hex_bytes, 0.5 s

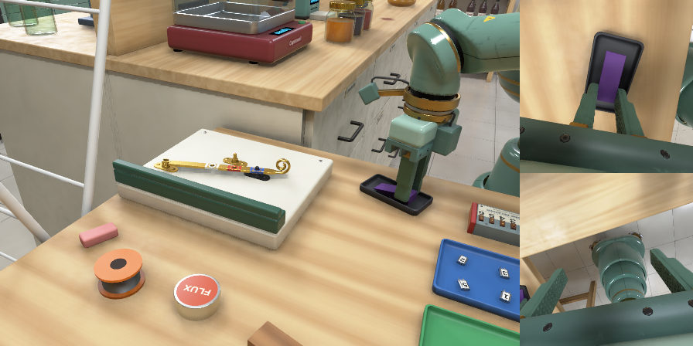R 270 89 983, 0 100 0, 53 0 85, 110. L 231 325 525, 0 100 1, 72 0 69, 23. Camera 350, 1 50 87, 100 -2 0

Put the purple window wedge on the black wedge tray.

8008008008008008000008037FF7A1800800800A73
